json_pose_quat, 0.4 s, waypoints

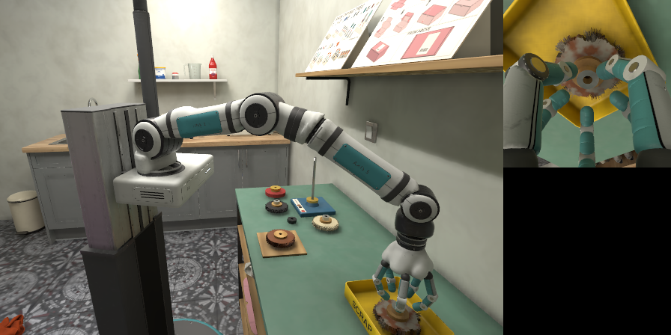R 753 -161 904, 0 0 -100, 29 -96 0, 53, tips 0 -30 146, 29 -9 146, 22 30 146, -21 29 146, -29 -9 146. Base. Camera 493 -767 1413, -17 94 -30, 98 18 0
{"arm": {"position": [0.753, -0.161, 0.904], "rotation": [0.001, -0.989, -0.147, -0.001], "gripper": 0.053, "thumb": [0.000, -0.030, 0.146], "index": [0.029, -0.009, 0.146], "middle": [0.022, 0.030, 0.146], "ring": [-0.021, 0.029, 0.146], "little": [-0.029, -0.009, 0.146]}, "base": [0.000, 0.000, 0.000]}

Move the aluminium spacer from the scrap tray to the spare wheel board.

{"arm": {"position": [0.754, -0.162, 0.879], "rotation": [-0.002, -0.988, -0.152, -0.002], "gripper": 0.046, "thumb": [0.000, -0.028, 0.145], "index": [0.025, -0.008, 0.145], "middle": [0.018, 0.025, 0.145], "ring": [-0.017, 0.024, 0.146], "little": [-0.025, -0.008, 0.145]}}
